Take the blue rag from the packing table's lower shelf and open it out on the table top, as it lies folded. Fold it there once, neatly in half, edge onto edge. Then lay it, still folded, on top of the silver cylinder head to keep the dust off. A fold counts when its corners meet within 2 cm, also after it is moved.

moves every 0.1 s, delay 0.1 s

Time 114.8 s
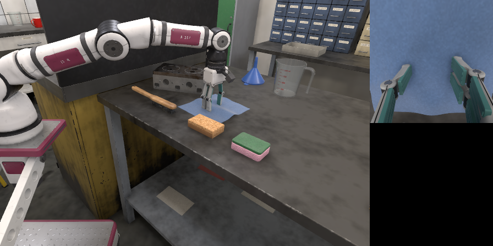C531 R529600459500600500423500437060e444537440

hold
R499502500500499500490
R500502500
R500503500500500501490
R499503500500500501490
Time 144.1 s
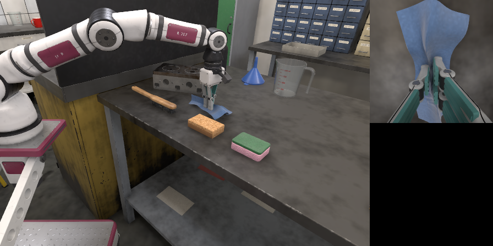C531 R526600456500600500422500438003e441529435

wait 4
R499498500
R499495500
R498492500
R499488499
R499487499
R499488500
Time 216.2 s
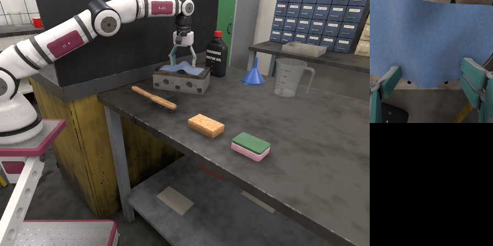C531 R500580525500600503404499529089e429525472

R498500500
R498500500500500500505
R498501499
R498501500500500499505
R498502500
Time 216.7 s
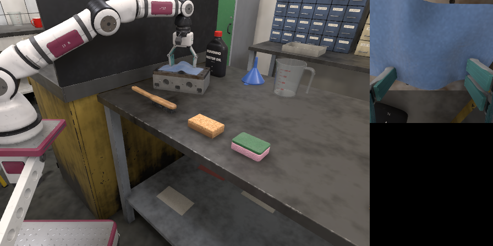C531 R499581525500600503404499529103e429524471

R498501500500500500505
R498502499
R498501499
hold
R499501499
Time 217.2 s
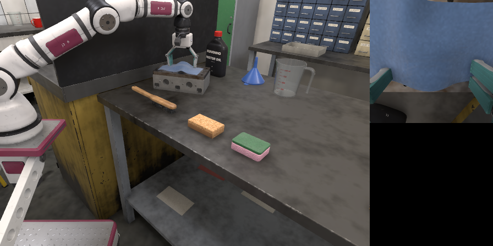C531 R499582525500600503404500529111e428523471

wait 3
R499495499
R499489499500500500490
R501486498500500500490
R502488497500500500467
R502493496
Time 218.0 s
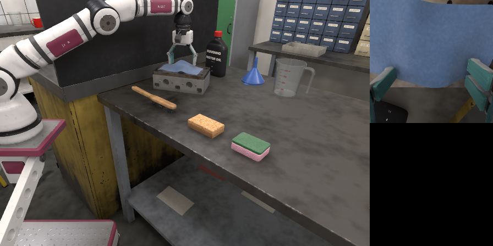C531 R499578525500600503404499529097e428524472

R501496496500500499483
R500499497
R500501499500500500500
R500502499
R499502499
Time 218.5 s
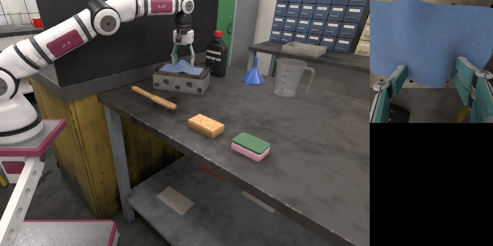C531 R500579524500600503404500529072e428524471

R499500499
hold
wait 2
R500501499
R500502499
hold
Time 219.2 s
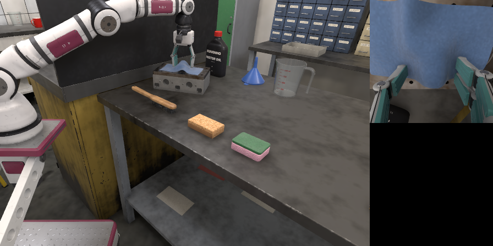C531 R500579524500600503404499529072e429525471

hold
R500502499
hold
R500503499
hold
R500503499500500499503
R501502499
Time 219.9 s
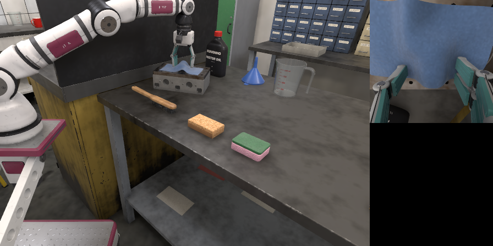C531 R500579524500600503404499529072e429525471

R501502499500500499505
hold
R500502500500499499503
hold
R500502499500500499504
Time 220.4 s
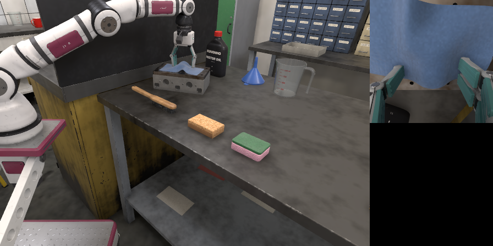C531 R500579524500600503404499529083e429525471

R500503499
hold
R500503499
R500503499500500499506
hold
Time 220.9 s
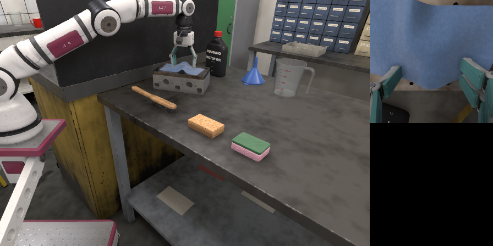C531 R500580524500600504404499529087e429525471

R500501499
R500501499499500499497
hold
R500502500500500500490
R500503499
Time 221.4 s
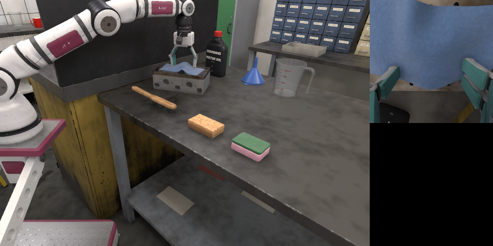C531 R500580524500600503404500529092e429525471

R500504499500500499507
hold
hold
hold
hold
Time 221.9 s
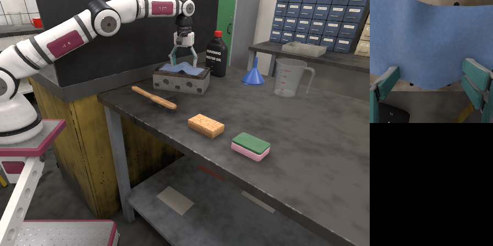C531 R500580524500600504404499529094e429525471

hold
R500497499
R500491499500500499503
R499482498
R498473497500500499508
R497467493500500499500
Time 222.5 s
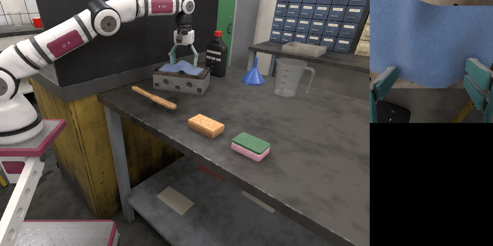C531 R500577524501600503404500529098e429524471

R496465489500500499508
R494465483499500500500
R492467480498500501507
R492469478498500501500
R493472479498500501503
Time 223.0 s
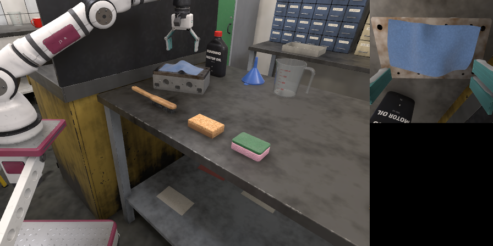C531 R498560517501600502404501529117e426518469

R494477483498500500500
R495483487
R496489492
hold
R499498500
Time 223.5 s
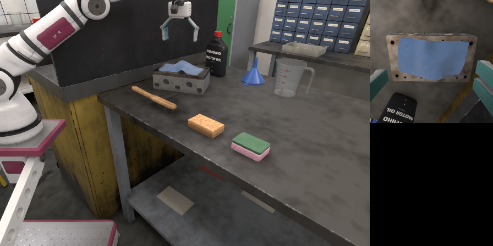C531 R496550509501600500404501529119e424511464

hold
hold
R499501495503500499500
R497504490508500498500
R494506485512500497500
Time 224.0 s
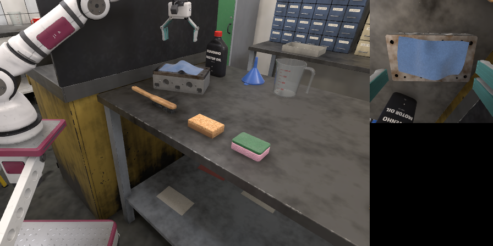C531 R496550509501600501404501529119e423509463

R493510484515500496500
R493511482516500495500
R493511482516500495500
R493511482516500495500
R494512482516500495500
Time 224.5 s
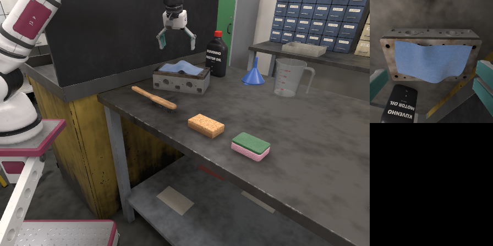C531 R493557501508596527404500529119e412491440

R495513484516500495500
R495515485516500495500e494497464
R496517487516500496500
R497519489516500496500
R498522492516500495500
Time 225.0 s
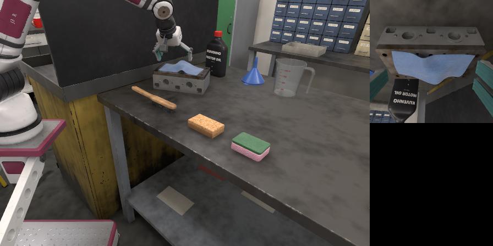C531 R491566493517583554404500529119e407487421

R499524494516500495500
R500524496514500496500
R501522498513500496500
R500517499510500497500
R500512498507500498500
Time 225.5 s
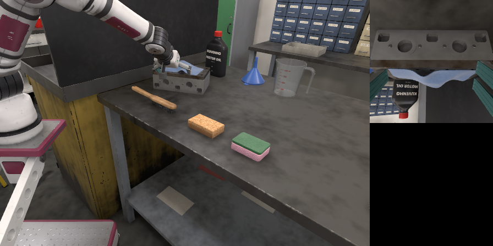C531 R491580491523563574404500529119e415499399

R499505500504500498500
hold
hold
hold
R500497499499497496500
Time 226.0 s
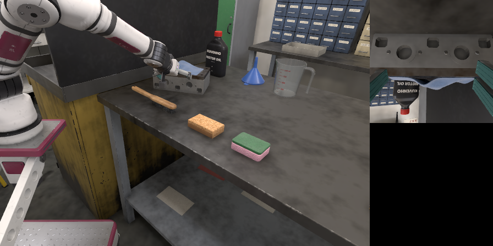C531 R491584490524558578404500530120e419506392

R499497500497493492495
R499497500496491489500
R499497500496490487496
R499497500495490487500
R499497500495490487497
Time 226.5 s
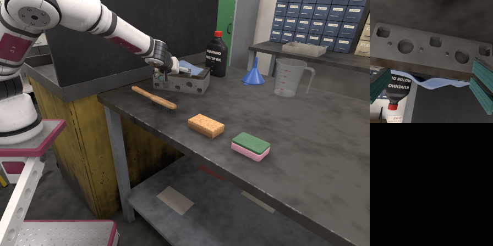C531 R491583491524558578403517517112e419507391

R499497501495489486500
R499497500495489486497
R499497501496489487500
R499497500496489487496
R499497500495490487500
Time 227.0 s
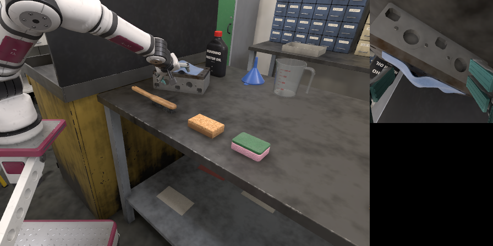C531 R491582491523559577409542494106e420508389

R499497500495490486497
R499497501495489486500
R499497500495489487497
R499496501496489487500
R500497501496490486497
